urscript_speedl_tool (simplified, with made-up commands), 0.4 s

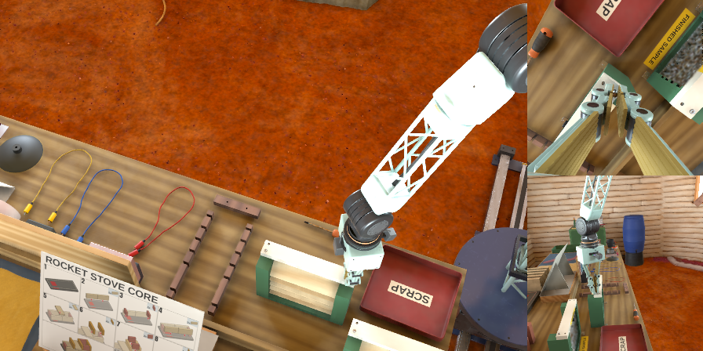R 227 1580 720, 0 100 0, 12 0 -99, 7. Base. Camera 1822, 0 84 55, 100 0 0

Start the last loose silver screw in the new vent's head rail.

speedl(in_tool([0.000, -0.001, 0.011, 0.00, 0.00, 0.00]), a=5)
rq_move(255)
set_base([0.000, 0.000, 0.000])
